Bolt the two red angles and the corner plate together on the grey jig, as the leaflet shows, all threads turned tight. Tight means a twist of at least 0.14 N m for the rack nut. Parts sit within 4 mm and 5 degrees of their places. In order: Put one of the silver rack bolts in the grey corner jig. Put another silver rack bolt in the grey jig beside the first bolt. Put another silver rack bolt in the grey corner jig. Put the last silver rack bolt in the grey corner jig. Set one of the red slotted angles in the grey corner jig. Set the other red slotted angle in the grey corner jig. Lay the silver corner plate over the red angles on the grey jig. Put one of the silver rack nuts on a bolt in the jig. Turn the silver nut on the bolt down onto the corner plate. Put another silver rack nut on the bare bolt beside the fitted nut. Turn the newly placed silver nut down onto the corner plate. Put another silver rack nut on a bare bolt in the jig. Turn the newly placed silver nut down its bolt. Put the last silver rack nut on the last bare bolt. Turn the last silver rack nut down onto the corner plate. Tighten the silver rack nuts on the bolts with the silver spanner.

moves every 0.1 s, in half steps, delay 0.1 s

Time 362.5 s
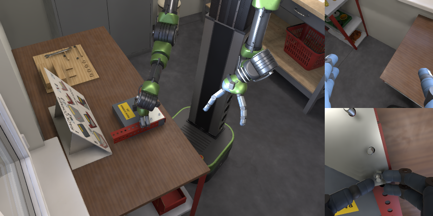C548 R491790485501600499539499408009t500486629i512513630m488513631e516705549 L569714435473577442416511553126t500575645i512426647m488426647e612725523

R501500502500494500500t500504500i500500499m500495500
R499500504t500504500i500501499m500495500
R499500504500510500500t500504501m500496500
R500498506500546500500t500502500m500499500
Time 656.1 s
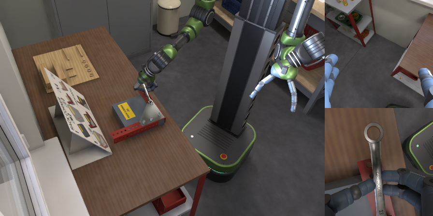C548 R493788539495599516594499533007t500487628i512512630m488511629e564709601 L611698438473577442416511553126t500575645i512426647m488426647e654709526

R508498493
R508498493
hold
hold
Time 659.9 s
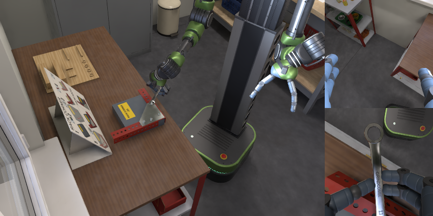C548 R511789536508599515590499457007t500487628i512511630m488511630e562708593 L611698438473577442416511553126t500575645i512426647m488426647e654709526

R515498495500520500500
R515498495500522500500
R515498493500522500500
R515498493500522500500
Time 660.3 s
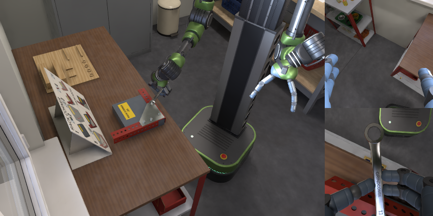C548 R513788535509599514585499448007t500487628i512511630m488511630e561708591 L611698438473577442416511553126t500575645i512426647m488426647e654709526

R515498493500522500500
R516498492500522500500
R516498491500522500500
R516498491500522500500
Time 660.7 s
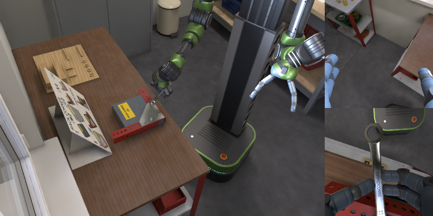C548 R515788534511599513578499438007t500487628i512511630m488511630e561707589 L611698438473577442416511553126t500575645i512426647m488426647e654709526

R514498491500520500500
R514498491500520500500
R513498489499520498500t500512493m500491495
R513498489500522500500
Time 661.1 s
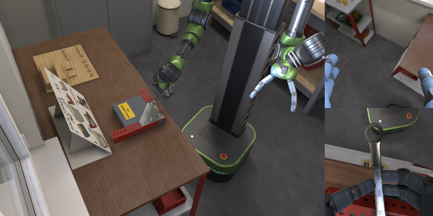C548 R517788532512599512571499430007t500487628i512511630m488511630e560706587 L611698438473577442416511553126t500575645i512426647m488426647e654709526

R513498489500522500500
R513498489500522500500
R511498488500520500500
R511498488500520500500
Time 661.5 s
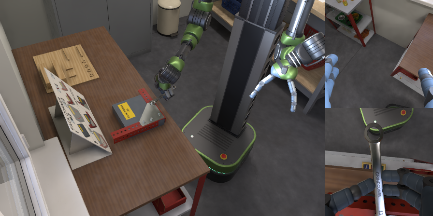C548 R518788530514598511564499423007t500487628i512511630m488511630e559706584 L611698438473577442416511553126t500575645i512426647m488426647e654709526

R511498488500520500500
R511498488500522500500
R510498486500522500500
R510498486500522500500
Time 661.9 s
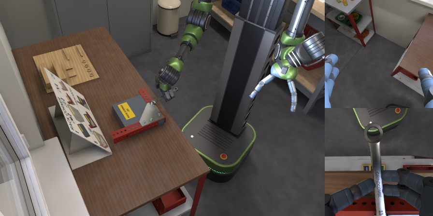C548 R520789528515598509554500416007t500487628i512511630m488511630e557705582 L611698438473577442416511553126t500575645i512426647m488426647e654709526

R510498486498522501500
R510498486498522501500
R510498484498522501500
R510498484500522500500
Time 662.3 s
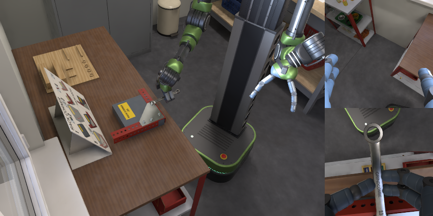C548 R521789526516599507544499410007t500487628i512511630m488511630e556704580 L611698438473577442416511553126t500575645i512426647m488426647e654709526

R508498485500522500500
R508498485500522500500
R508498485500522500500
R507496483500522500500
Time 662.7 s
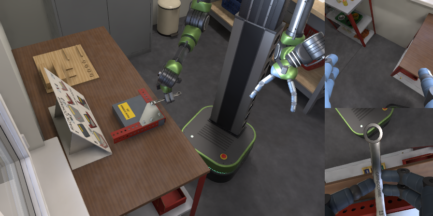C548 R522789524516599505533500406007t500487628i512511630m488511630e555703577 L611698438473577442416511553126t500575645i512426647m488426647e654709526

R505496484500520500500
R505498484500520500500
R505498484498520501500
R505498484498522501500
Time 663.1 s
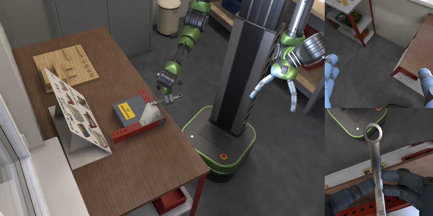C548 R523789522517598504524500403007t500487628i512511630m488511630e554701574 L611698438473577442416511553126t500575645i512426647m488426647e654709526

R505498484498522501500
R503498482499522498500
R503496482500522500500
R503496482500522500500
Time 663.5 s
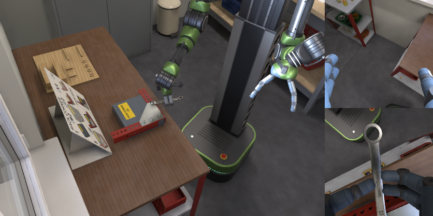C548 R523789520517599502512499401007t500487628i512511630m488511630e552700572 L611698438473577442416511553126t500575645i512426647m488426647e654709526

R503496482500522500500
R503498482500522500500
R500498481498522501500
R500498481498522501500
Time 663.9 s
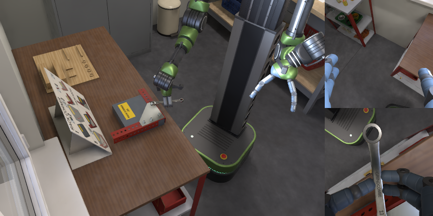C548 R523789517518598500499500400007t500487628i512511630m488511630e550698570 L611698438473577442416511553126t500575645i512426647m488426647e654709526

R500498481498522501500
R500496481498522501500
R499496484
R499496490500510500500
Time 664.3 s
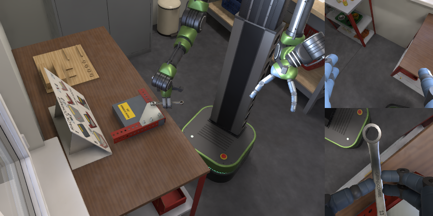C548 R523789514517598497488500401007t500487628i512511630m488511630e549697568 L611697438473577442416511553126t500575645i512426647m488426647e654709526

R500498494
hold
Rt500513492
hold
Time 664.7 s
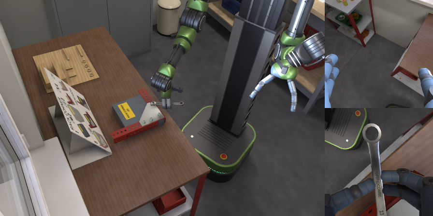C548 R523789514517598497485500401007t500487628i512511630m488511630e548696567 L611698438473577442416511553126t500575645i512426647m488426647e654709526

hold
R501496502498494501500
R501496510498488501500
R506496511498486501500
R509498510
R515498508
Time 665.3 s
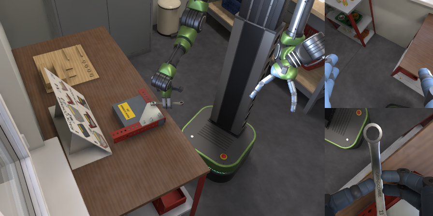C548 R523788514517598498489499401007t500487628i512511630m488511630e549697568 L611698438473577442416511553126t500575645i512426647m488426647e654709526

R519498506
R523496507
R523496507
R519496506
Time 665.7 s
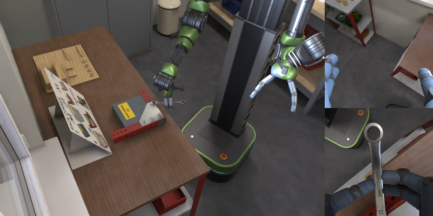C548 R526788515517598498491499400007t500487628i512511630m488511630e551699570 L611698438473577442416511553126t500575645i512426647m488426647e654709526

hold
hold
hold
hold
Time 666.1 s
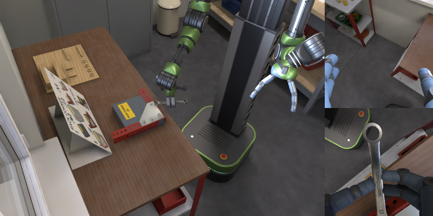C548 R528788516517598498491499400007t500487628i512511630m488511630e552700571 L611698438473577442416511553126t500575645i512426647m488426647e654709526

R501498504494500502500
R501496504489500506500
R502496506478498511500
R500494506470494516500
R499494511470484518500
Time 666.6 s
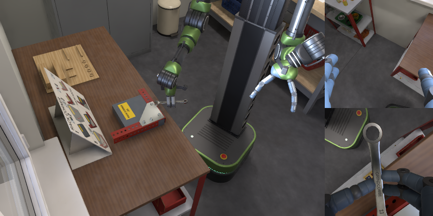C548 R528788516515599494492495400007t500487628i512511630m488511630e554702575 L611698438473577442416511553126t500575645i512426647m488426647e654709526

R496492512478474518500
R492492513492464513500
R489494512503458509500
R490496509513454506500
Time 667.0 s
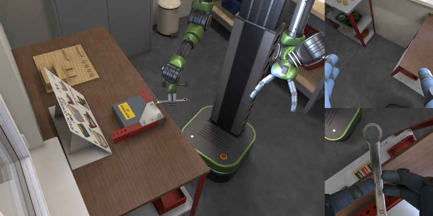C548 R527787517508598482503482402007t500487628i512511630m488511630e559706585 L611697438473577442416511553126t500575645i512426647m488426647e654709526

R492498507520454502500
R492498507523454499500
R492498507526456496500
R492498509522454495500
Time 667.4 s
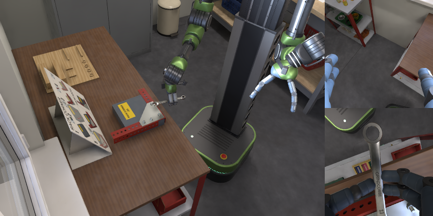C548 R526787518509599492527490404007t500487628i512511630m488511630e559705582 L611698438473577442416511553126t500575645i512426647m488426647e654709526

R492498509518452496500
R491498511511450496500
R491500511508450497500
R491500511504450499500
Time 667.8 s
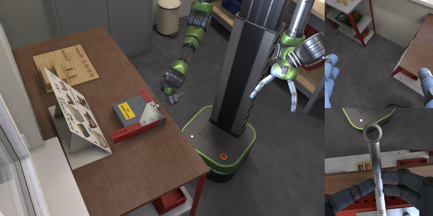C548 R525787519512599504547498412007t500487628i512511630m488511630e558703577 L611698438473577442416511553126t500575645i512426647m488426647e654709526

R492500513502448499500
R492500513502448499500
R492500513502448499500
R490500514502448499500
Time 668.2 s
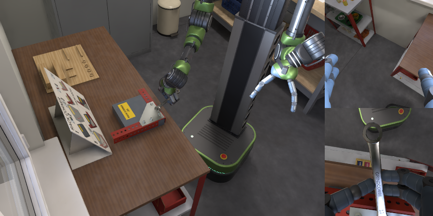C548 R523787521511599510571499429007t500487628i512511630m488511630e559704579 L611698438473577442416511553126t500575645i512426647m488426647e654709526

R490500514502452499500
R489498512502460499500
R491498511502470499500
R494498508500480500500
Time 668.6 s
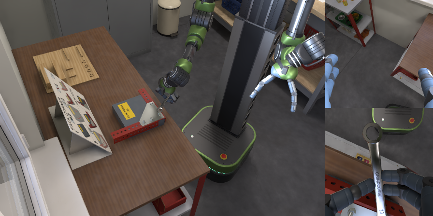C548 R522787523509599514586500450007t500487628i512511630m488511630e561706583 L611698438473577442416511553126t500575645i512426647m488426647e654709526

hold
hold
hold
hold
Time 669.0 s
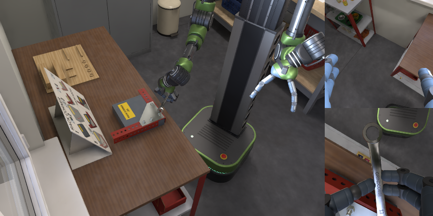C548 R521787523508599515590499457007t500487628i512511630m488511630e562706585 L611698438473577442416511553126t500575645i512426647m488426647e654709526

R503488501500504500500
R504478501499508498500
R515478495499518498500
R524488490500524500500
R524506490500524500500
